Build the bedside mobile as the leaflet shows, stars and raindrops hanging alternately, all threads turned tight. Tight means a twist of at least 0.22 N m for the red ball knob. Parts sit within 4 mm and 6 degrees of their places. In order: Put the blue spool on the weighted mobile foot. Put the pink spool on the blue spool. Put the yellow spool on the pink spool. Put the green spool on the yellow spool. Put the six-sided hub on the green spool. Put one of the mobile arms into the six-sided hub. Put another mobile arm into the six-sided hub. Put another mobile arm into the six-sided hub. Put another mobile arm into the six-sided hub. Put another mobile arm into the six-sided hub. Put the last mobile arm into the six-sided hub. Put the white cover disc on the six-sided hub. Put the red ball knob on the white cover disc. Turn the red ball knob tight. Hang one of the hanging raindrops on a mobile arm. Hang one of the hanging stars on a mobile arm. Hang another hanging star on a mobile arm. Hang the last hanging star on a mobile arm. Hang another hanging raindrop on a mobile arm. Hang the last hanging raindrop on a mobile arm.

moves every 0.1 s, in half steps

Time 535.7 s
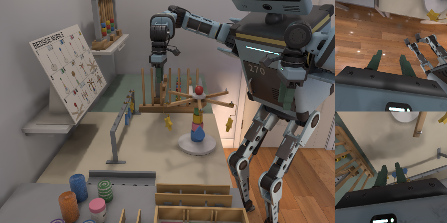C525 R486600550500600498479498402023e507534623 L588583445500600500514500599050e657553419

R423534568502490501500
R423532568502490501500
R423534568503488500500e502522525
R424536566503488500500e500520516
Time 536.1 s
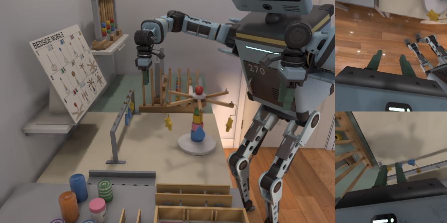C525 R468608565501600499488499401023e507541630 L588582445500600500514500599050e657552419

R425540562502490501500e499522513
R429544560502490501500
R445544548502492501500
R468542528
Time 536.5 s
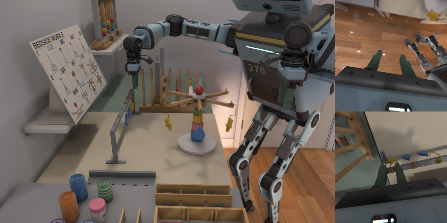C525 R455617576501600500494500400023e506546632 L588583445500600500514500599050e657552419

R485530511
hold
R500502500
hold
R500500500500498500500
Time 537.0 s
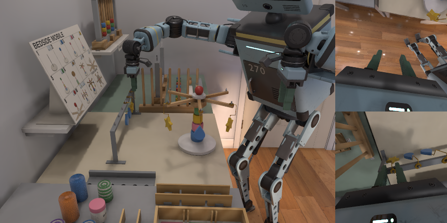C525 R454620577500600500494500400023e506548631 L588583445500600500514500599050e657552419

hold
hold
R503512497
R503522497
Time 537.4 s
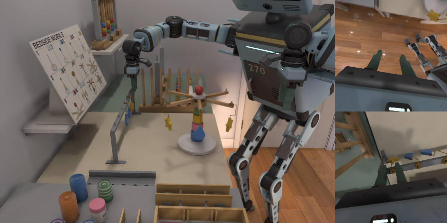C525 R454621577500600500495500400023e506548631 L588583445500600500514500599050e657552419

R503524497
R501520498500498500477
R500512500
R500506500
